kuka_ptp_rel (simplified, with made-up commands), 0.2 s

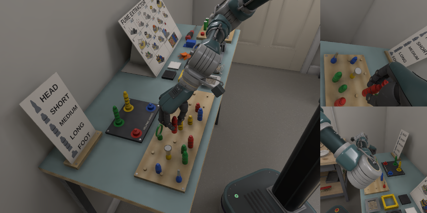R joints 12 49 -39 122 16 -69 49, 450 -166 929, 0 -1 -100, 100 5 0, 11, tips 15 32 124, 24 58 126, 7 59 125, -10 41 57, -22 40 52. Torso joints 840. Base. Camera 639 293 1487, -22 -69 -69, -93 36 -7

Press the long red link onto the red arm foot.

PTP_REL {A1 3.25, A2 1.69, A3 2.18, A4 -1.65, A5 5.67, A6 0.02, A7 -2.94}
GRIP(0.0)
SET_thumb({thumb_x 0.8, thumb_y 2.3, thumb_z -1.1})
SET_little({little_x -0.4, little_y 1.0, little_z -1.0})
